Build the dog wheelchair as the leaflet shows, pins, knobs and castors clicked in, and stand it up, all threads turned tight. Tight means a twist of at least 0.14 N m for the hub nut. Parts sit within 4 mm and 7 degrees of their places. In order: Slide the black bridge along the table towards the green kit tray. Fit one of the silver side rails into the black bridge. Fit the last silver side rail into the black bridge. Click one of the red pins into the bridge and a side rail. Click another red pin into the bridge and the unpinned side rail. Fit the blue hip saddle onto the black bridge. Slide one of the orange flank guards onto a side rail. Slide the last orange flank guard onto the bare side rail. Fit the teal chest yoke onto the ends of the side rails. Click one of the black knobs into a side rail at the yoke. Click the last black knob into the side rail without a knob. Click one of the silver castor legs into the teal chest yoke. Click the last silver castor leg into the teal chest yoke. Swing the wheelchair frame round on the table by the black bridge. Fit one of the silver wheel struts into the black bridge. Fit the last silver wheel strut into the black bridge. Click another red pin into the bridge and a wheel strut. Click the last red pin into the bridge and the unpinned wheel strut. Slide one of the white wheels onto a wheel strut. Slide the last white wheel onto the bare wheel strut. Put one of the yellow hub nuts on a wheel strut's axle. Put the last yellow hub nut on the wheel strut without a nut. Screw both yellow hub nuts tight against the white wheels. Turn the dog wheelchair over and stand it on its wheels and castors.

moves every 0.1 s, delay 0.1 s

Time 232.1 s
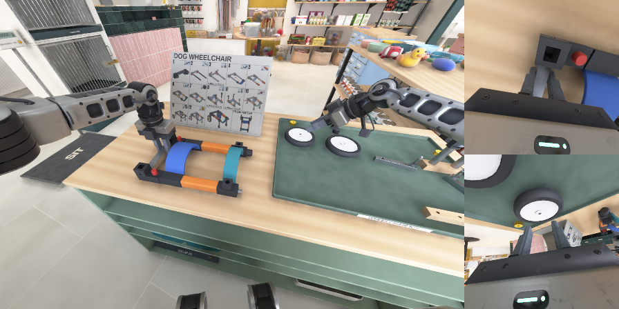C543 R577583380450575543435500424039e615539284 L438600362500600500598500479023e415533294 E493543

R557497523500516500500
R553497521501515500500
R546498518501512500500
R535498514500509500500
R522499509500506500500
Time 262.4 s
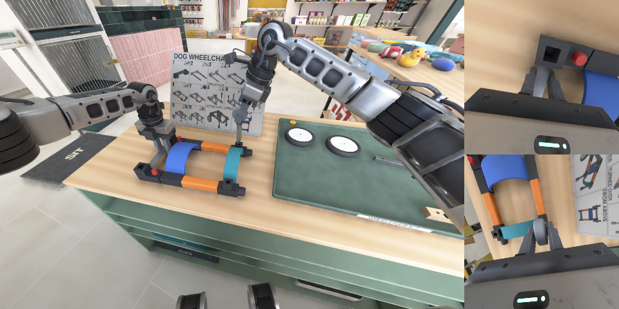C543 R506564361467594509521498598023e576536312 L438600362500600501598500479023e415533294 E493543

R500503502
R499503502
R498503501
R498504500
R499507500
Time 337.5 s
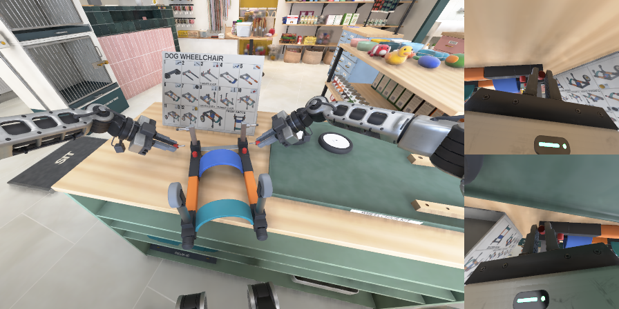C543 R525593366428568511510526404014e600542299 L451592358569567526490473596014e392535278 E493543

hold
hold
hold
R497500500 L506499499
R494501499500500501500 L511499500
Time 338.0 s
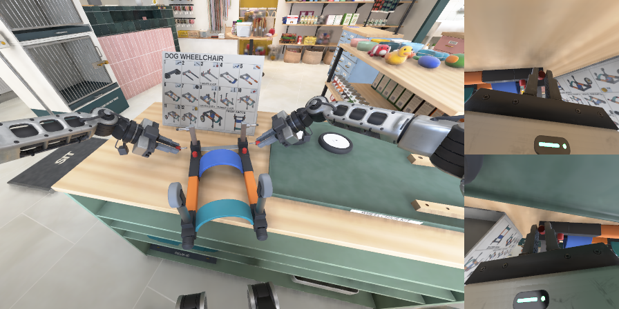C543 R525593366428568511510526404014e600542299 L452594358569567526490473596014e392536278 E493543

R492501499 L512500500
R492500499 L509500501
R492499499 L507500501
R494500500 L506500500
R497500500 L504500500
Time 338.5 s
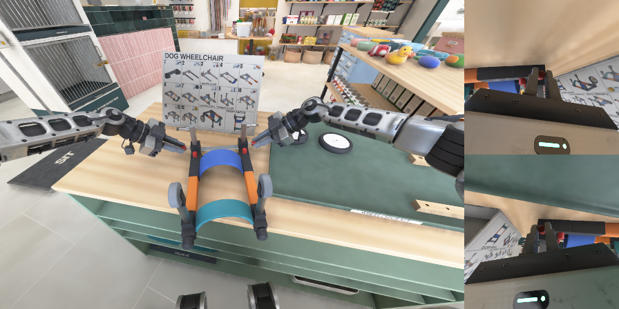C543 R521593365427568511510526404014e599543300 L457593359569567526490473596014e394535280 E493543

hold
hold
R495500499 L505500500
R491500499 L509500501
R487500498 L513500501500500499500
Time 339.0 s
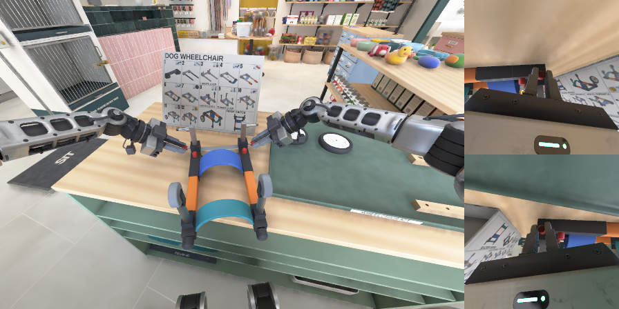C543 R520593365427568511510526404014e599542300 L458593359569567526490473596014e394535280 E493543

R486500498 L514500501
R484500498 L516500500
R483500497 L517500500
R488500498 L512500500
L512499499500501498500
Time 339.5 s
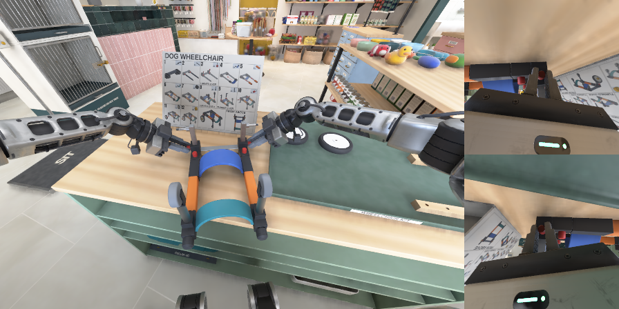C543 R517593366428569512509526404014e597542301 L462594359568568527488473596014e395534282 E493543

R491500498 L509499499
R495500498 L505499499
R499500498 L502499499
R502500498 L498499498
R502500499
R502500500
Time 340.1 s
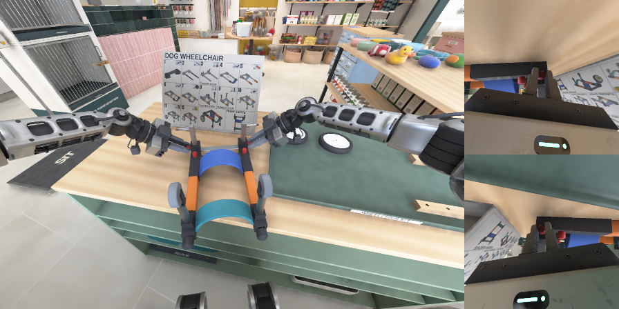C543 R517593365427568511510526404014e597542301 L462593359570567527489473596014e395535281 E493543

L498500500
hold
R502500500500500500515 L498500500500500500515
hold
hold
hold
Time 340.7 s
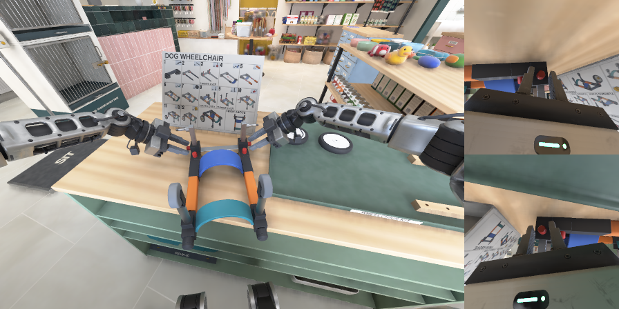C543 R517593365427568511510526404029e597543301 L461593359570566527489473596029e395535281 E493543

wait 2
R501499500
R502497500 L498498499
R505495500 L495495498
R509491499 L490491497
R515487498500499500500 L486487495500501501500
R526484498501496497500 L482483492502506503500
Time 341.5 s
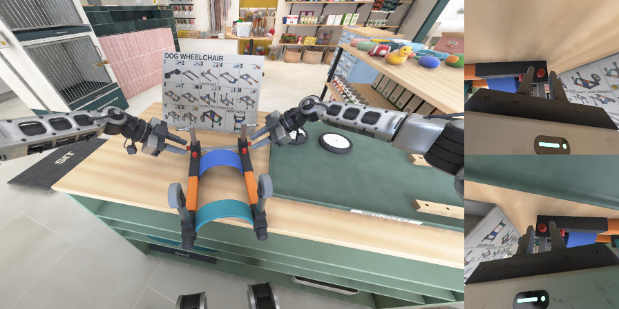C543 R519591365427568511510526404029e599542300 L459591358570566527489473596029e393534280 E493543

R536484499503492494500 L479482488505512506500
R545488501505486489500 L480485487508518509500
R551493503507480485500 L483489488510523512500
R554496504507477483500 L485491489510525513500
R556496504507476482500 L485491489510525512500
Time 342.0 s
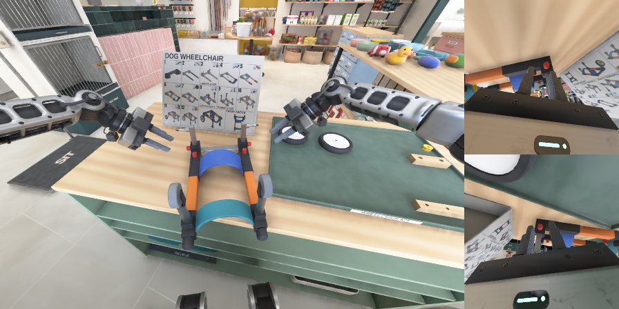C543 R537585365434575504528529409029e603536298 L450584353567572519512465593029e390529276 E493543

R556496505508477482500 L485491489510524512500e501487500
R557496506508477482500 L484492489510524513500
R557495506508476482500 L485491489510524513500
R557494506507476482500 L484492490510524512500
R556495507507477482500 L484491490511525512500
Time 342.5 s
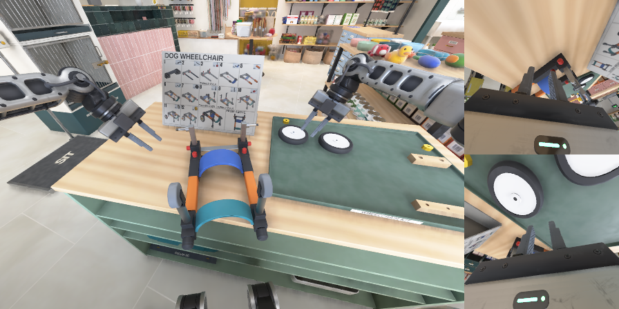C543 R570582368465594494575523438029e600530300 L441578346552585505563458565029e390523275 E493543

R555495508508478483500 L484491490511525513500
R548495507507480485500 L484491491510524513500
R539495505506484487500 L484491491510524513500
R526497504504489491500e503493497 L484491491510524512500
R516498503502494494500 L484490491510524512500
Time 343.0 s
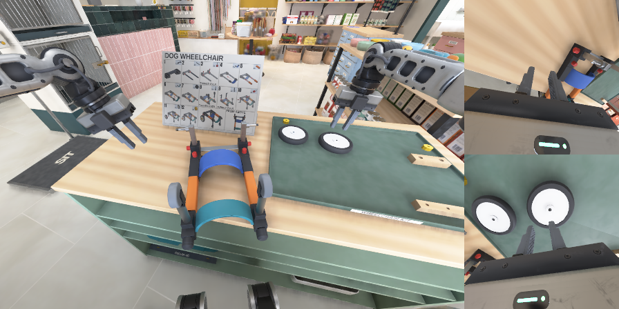C543 R596579371495600498596505473029e600526300 L432574341532595503592468521029e388518272 E493543

R507499502501497497500 L484491491510524513500
R502500501 L484491492510524513500
L484490492510524512500
L484490493511524512500e491493483
L485489493511524512500
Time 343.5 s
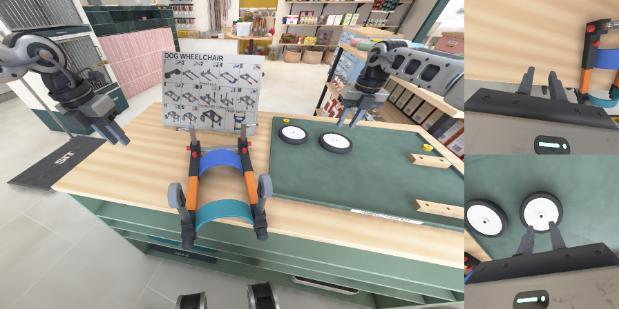C543 R601578372500600500598500479029e601524300 L423568336513598512596491473029e384515265 E493543

L485489493510525513500
L485490493510524513500
L485490493510524512500
L487490494509522511500
L488491495508519510500
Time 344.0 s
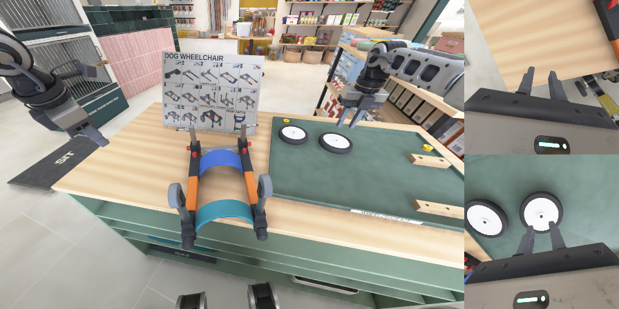C543 R600578372500600500598500479029e601525300 L415563333499596529573521434029e378515255 E493543

L492494496506514508500
L495496497504509505500
hold
L499499500
hold
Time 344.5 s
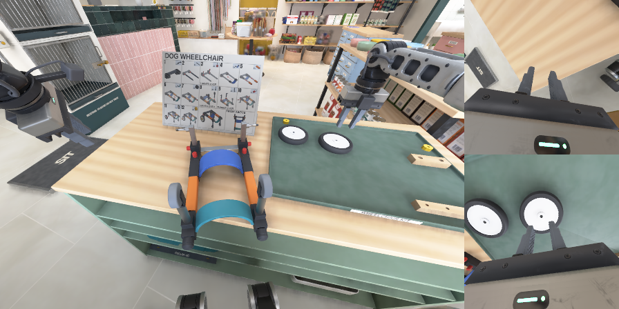C543 R600578372500600500598500479029e601525300 L411560331495592539553535423029e376517248 E493543

hold
R500509500500500500516
R499518500
R499526500
R500529500
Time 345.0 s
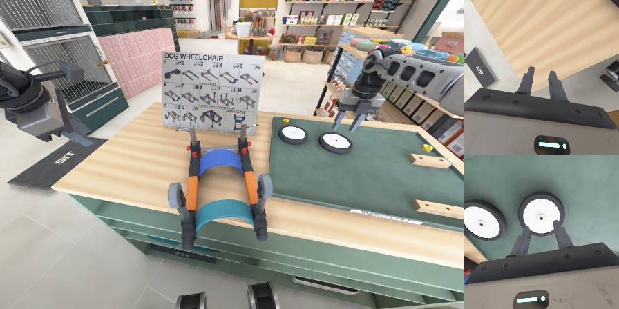C543 R600583372500600500598500479045e601526300 L411560331495592539553535423029e376517248 E493543

R500525500
R500518500
R500512500
R500509500
hold
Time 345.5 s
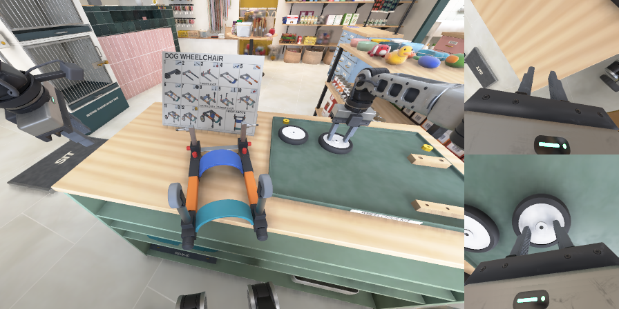C543 R600594372500600500598500479045e600531300 L411560331495592539553535423029e376517249 E493543

hold
R500502500
hold
R500502500500500500460 L500500501500500500516
R500502500500500500460 L499500502500497499500
R500502500500500500466 L498500504501493497500
R500502500 L497501507501487495500
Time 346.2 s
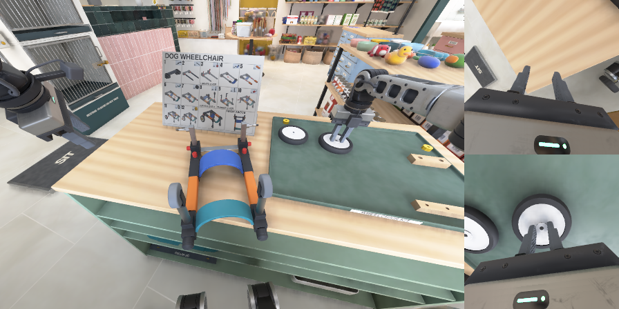C543 R600594372500600500598500479023e600531300 L411560331495592539556535425045e376517249 E493543

R500500500 L495501511502480492500
R500492500 L493501514502476491500
R499481499500500501500 L492502514503473490500e503496506
R492472495500500505500 L491502514503472490500
R484469490499500510500 L491501514503472490500
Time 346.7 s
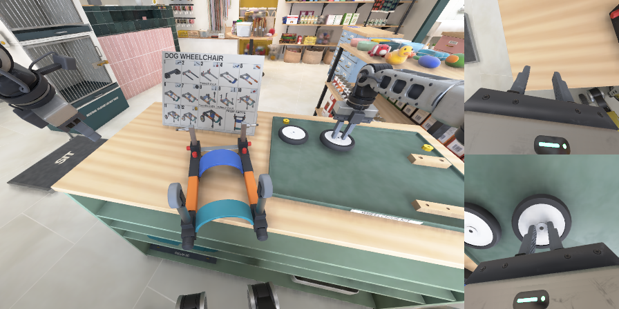C543 R600589371499600500598501479023e601530299 L407560337493591540586526455045e377516252 E493543

R472469482498500518500 L492501514503473489500
R462470476498499524500 L492501515503473489500
R457469472498499528500 L492501514503472490500
R455467470497499530500 L492502514503472490500
R455466469497499531500 L492502514503473490500
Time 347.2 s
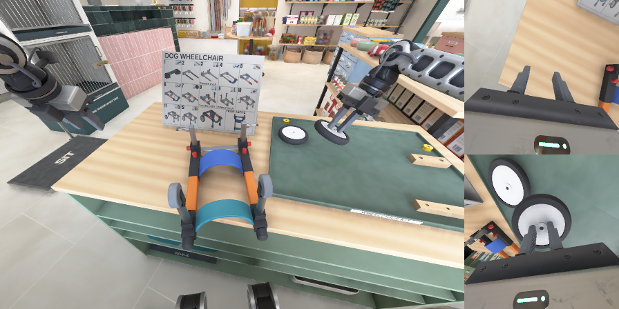C543 R582573360461592497590538479023e610527291 L403561345490591540600508505045e379516257 E493543

R455466469497499531500 L491501514503473490500
R455465470497499531500 L492502514503472490500e506497510
R455464470497499531500 L492502514503472489500e507495511
R456464470498499531500 L492501514503473489500e507498512
R458463470498499530500 L492501514503473490500
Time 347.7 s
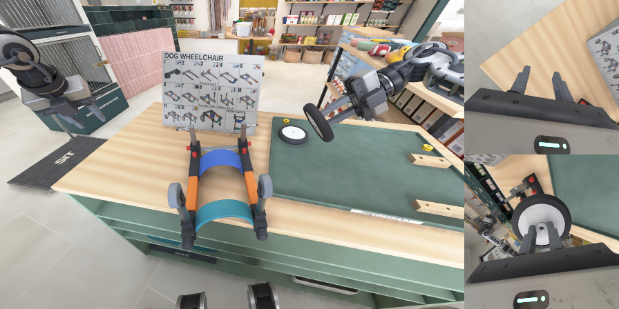C543 R558554343418557492557579478023e619531279 L398562353488591539583488554045e382515262 E493543

R459463471497499530500 L492502513503474491500
R461464472497499529500 L493501512502478492500
R467470476498499525500e506501488 L495501508502484494500
R475476481499499520500 L497500505501490496500
R483483488499500514500 L499500502501495498500
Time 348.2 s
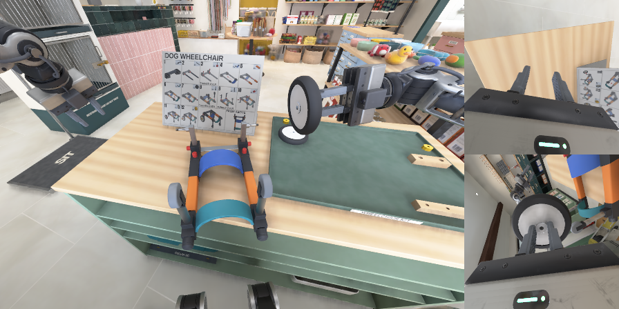C543 R538537329401512489514596475023e624533270 L395563359486592538554475581045e385515268 E493543

R489490493499500509500
R495495496
hold
R500500500500500501500
hold
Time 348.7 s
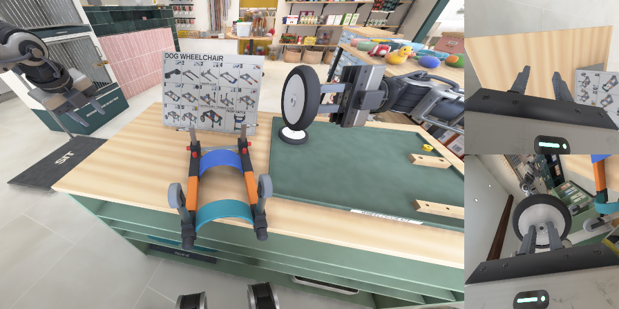C543 R535533326401501489503597474023e624534269 L395563359486591538551474582045e386515268 E493543

hold
B500500499
B500500495
B500500487
B500500477
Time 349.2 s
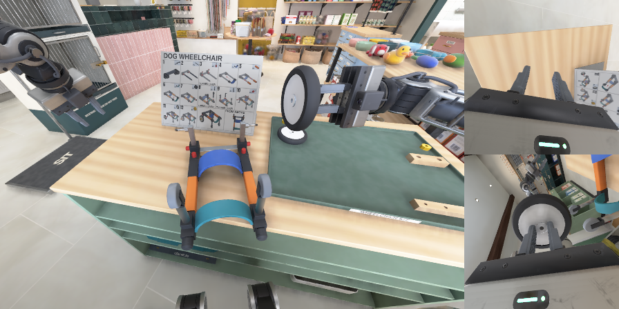C543 R534533326401500489503597474023e624534270 L395563359486591538551474582045e385515268 E493543

R501499500 L501500501 B500500467
B500500458
R501500500 B500500450
R501500500 L501500500 B500500442
B500500436
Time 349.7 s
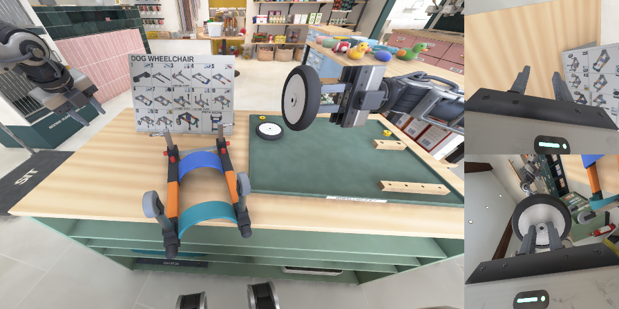C543 R535533326401500489503597474023e623534272 L395563359486591538551474582045e385515266 E493543

B500500430
B500500426
L501500501 B500500422
B500500420
R501500500 B500500418
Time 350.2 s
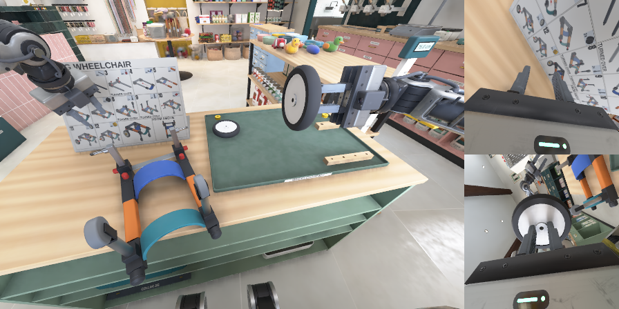C543 R535533326401500489503597474023e623534273 L395563360486592538551474582045e385515265 E493543

B500500418
B500500420
B500500422
B500500426
B500500431
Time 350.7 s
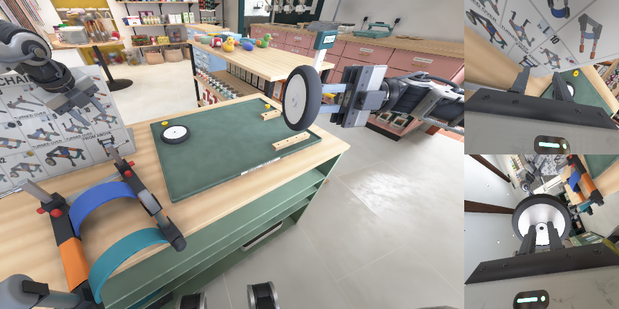C543 R535533326401500489503597474023e623534272 L395563360486592538551474582045e385515265 E493543

L499500499 B500500436
B500500443
R499500500 B500500451
B500500459
B500500467
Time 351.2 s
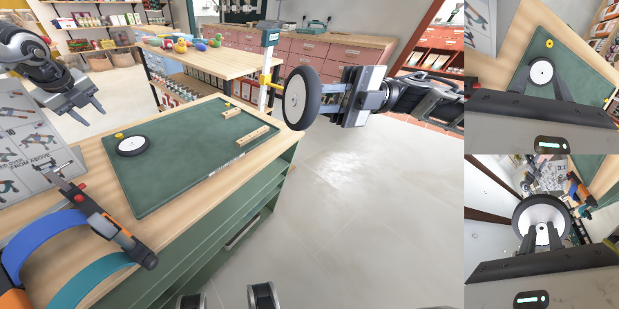C543 R535533326401500489503597474023e624534269 L395563359486592538551474582045e386515269 E493543

R499499500 L499500499 B500500477
B500500487
L498500499
R499500500
hold
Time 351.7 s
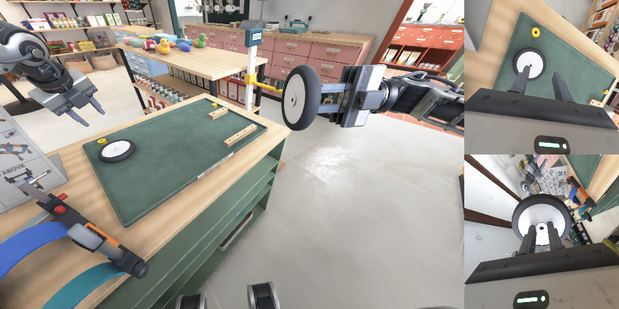C543 R535533326401500489503597474023e624534269 L395563359486591538551474582045e386515268 E493543

hold
hold
L500505500497500499500
L501512500494500498500
L502524501488500496500
L501533501483500494500
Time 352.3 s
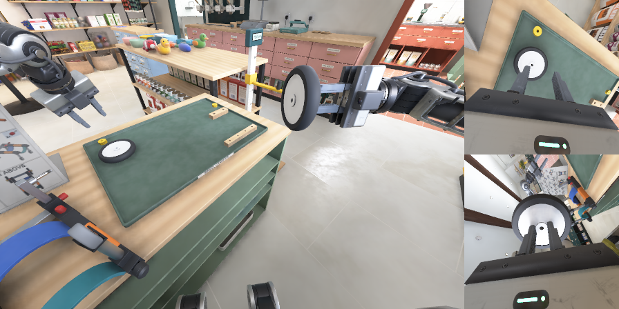C543 R535533326401500489503597474023e624534269 L395564359487593535551476582045e387516270 E493543

L502538502481500493500
L502539501482500493500
L503536500486500494500
L501532500491499497500
L500525500496499499500
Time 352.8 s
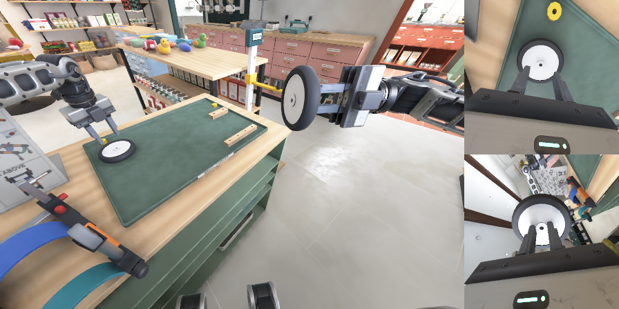C543 R535533326401500489503597474023e624534269 L396583360498600506550496587045e400525285 E493543

L500519500499500500500
L499513501
L499510501
L500505500
hold
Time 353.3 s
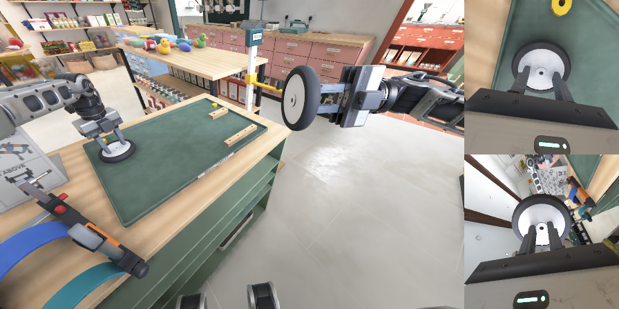C543 R535533326401500489503597474023e624534269 L396594360500600500549500587045e404531289 E493543

hold
R500504505 L500502500500500500460
R500510511 L500502500500500500460
R501518521 L500502500500500500460
R501526530 L499500500500500500478
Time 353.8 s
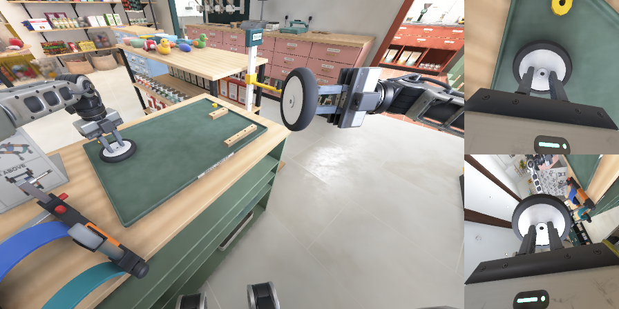C543 R535535328401500489503597474023e623535271 L396594360500600500549500587022e404531289 E493543

R501534538 L499492500
R502538543 L500481500500500499500
R502540545 L505472500503503496500
R502539545 L510469500507506492500
R501535540 L514471500511509486500
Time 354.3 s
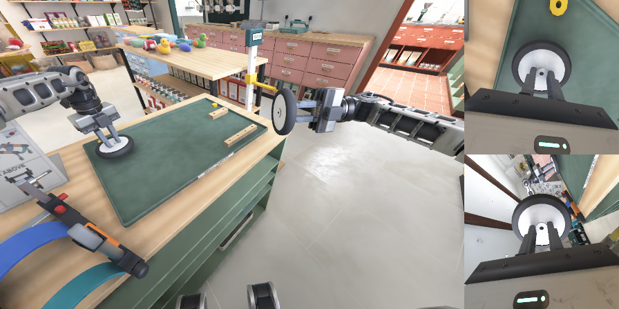C543 R536553349401500489503597474023e612543287 L397588360502600502551497586022e402528287 E493543

R501531534 L519473500514512482500
R501522525 L521474499515514480500
R500513515500500500500 L522473499516514479500
R500505507 L522473499516514479500
L522473498516514480500
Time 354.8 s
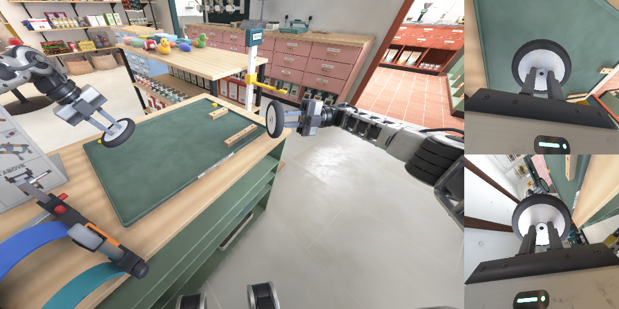C543 R536567364401500489503597474023e595550301 L407573360535591522561460568022e389526275 E493543

L522473497516514480500
L521472497516513480500
L521471497515513480500
L521471496515514480500
L520471496516514480500
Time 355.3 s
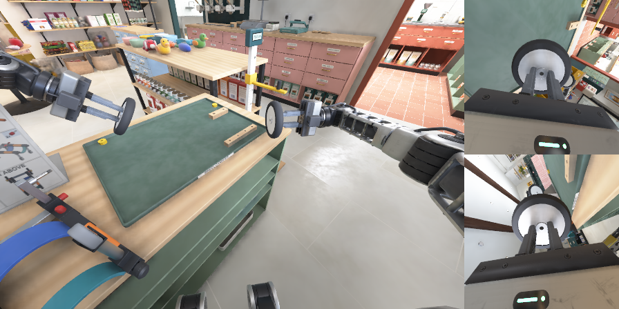C543 R536568365401500489503597474023e594550301 L418558358571563531552423536022e385532269 E493543

L520471495516514480500
L520471495516514480500
L519472494515514480500
L516474494514512482500
L514478495512510484500
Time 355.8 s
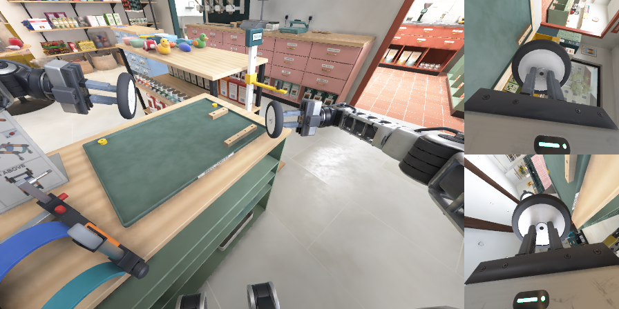C543 R536567365401500489503597474023e594550301 L429543356595523522524403499022e387539273 E493543

L510484497508507489500
L506490498505505493500
hold
hold
hold
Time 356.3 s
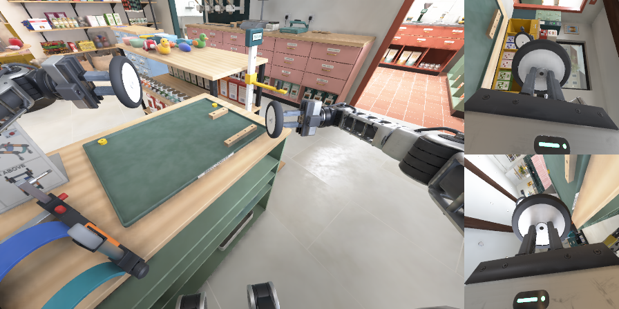C543 R536567365401500489503597474023e594550301 L433535354599503512505402483022e391542277 E493543

L500500500500500500500 B500500502
B500500509
B500500518
B500500528
R499500500 L499499499 B500500538
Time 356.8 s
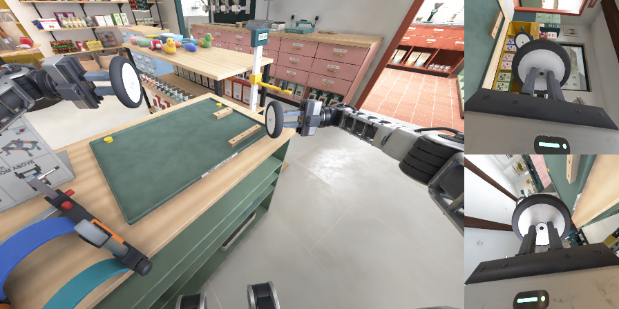C543 R536567365401500489503597474023e595550300 L433535354599503512505402483022e392542278 E493543

B500500547
R499499500 B500500554
L499500500 B500500561
R499499500 B500500567
R499500500 L499500499 B500500572
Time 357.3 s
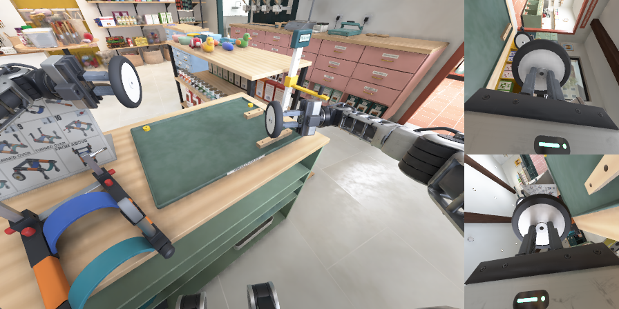C543 R536567365401500489503597474023e596550299 L433535354599503512505402483022e393541279 E493543

B500500576
R500500500 B500500580
B500500581
B500500582
B500500581
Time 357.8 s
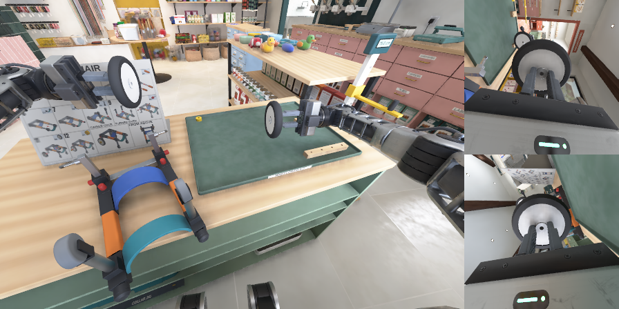C543 R536568365401500488503597474023e596550299 L433535354599503512505402483022e393542280 E493543

B500500579
B500500576
B500500572
B500500567
B500500561
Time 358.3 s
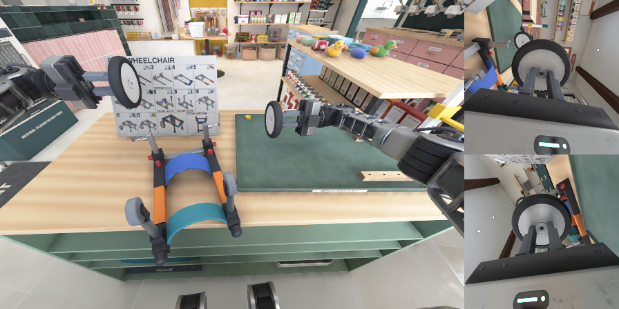C543 R536568365401500489503597474023e595550299 L433535354599503512505402483022e393542279 E493543

B500500553
B500500545
R501500500 L501499500 B500500537
B500500528
R501499500 L502500501 B500500518
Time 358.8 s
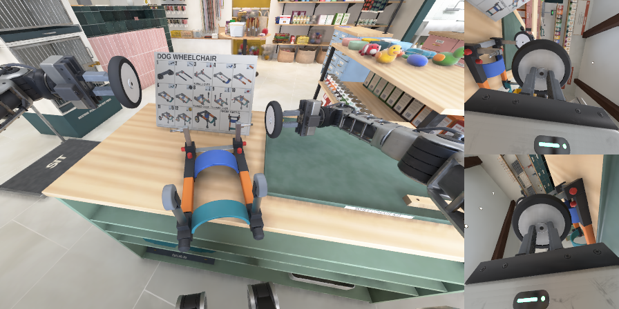C543 R536568365401500489503597474023e594550300 L433535354599503512505402483022e392542278 E493543

R502499500 L502500501 B500500508
hold
R501500500
hold
hold
R502503498 L501505500497500499500
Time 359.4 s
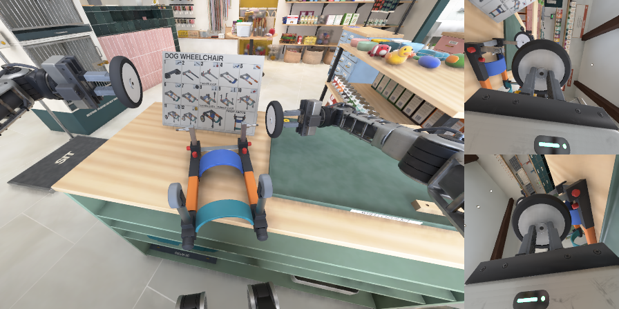C543 R536567365401500489503597474023e594550301 L433535354599503512505402483022e391542277 E493543

R503507497 L502511499494500499500
R499511498 L503522499489500498500
R493512500 L504531498484500497500
R487508503 L506544498477500496500
R485503505 L508551497473500496500
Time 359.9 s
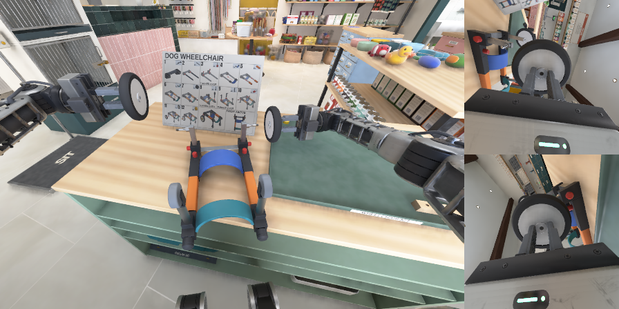C543 R535572365401500489503597474023e593552301 L435546353599502512501400503022e392545276 E493543

R490500504 L508553497473500496500
R496499501 L508549498474500496500
L513538503480500497500
L517525507487500498500
L518512510493500499500
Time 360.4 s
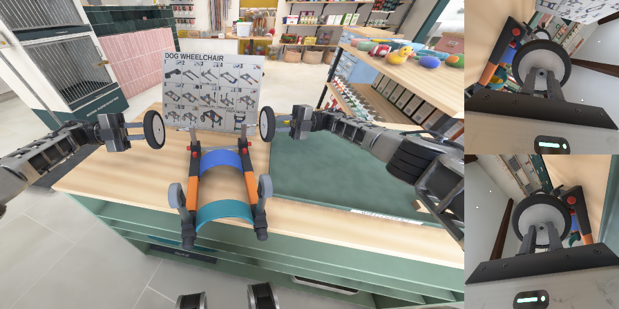C543 R532572366401500489503597474023e590553303 L441571354599500511495411546022e397555277 E493543

L515504510
L509500506
L503499502
hold
hold
R497500500 L504499500
